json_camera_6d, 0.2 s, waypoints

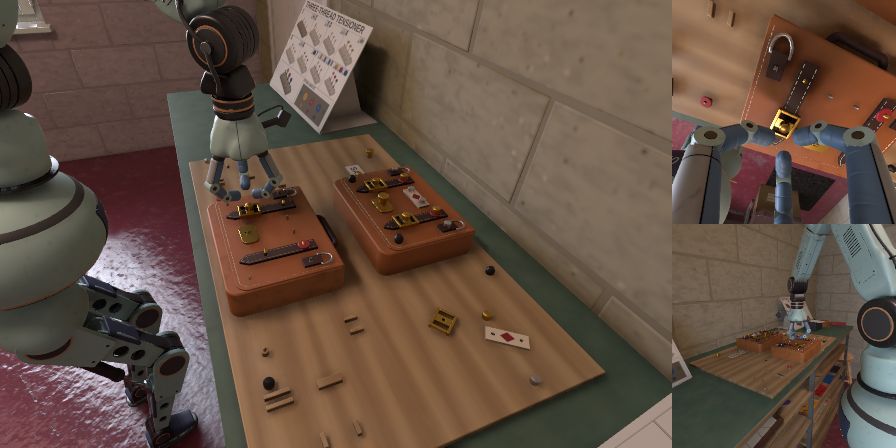R -155 -50 683, -2 78 62, 24 61 -75, 22, tips 0 -19 132, 16 10 132, -17 9 132. Base. Camera 503, 3 -78 -63
{"arm": {"position": [-0.155, -0.050, 0.683], "rotation": [0.971, -0.131, 0.202, 0.240, 0.611, -0.754], "gripper": 0.022, "thumb": [0.000, -0.019, 0.132], "index": [0.016, 0.010, 0.132], "middle": [-0.017, 0.009, 0.132]}, "base": [0.000, 0.000, 0.000]}

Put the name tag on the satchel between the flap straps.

{"arm": {"position": [-0.154, -0.078, 0.663], "rotation": [0.971, -0.130, 0.203, 0.239, 0.612, -0.754], "gripper": 0.023, "thumb": [0.000, -0.019, 0.132], "index": [0.016, 0.009, 0.133], "middle": [-0.017, 0.009, 0.132]}, "base": [0.000, 0.000, 0.000]}
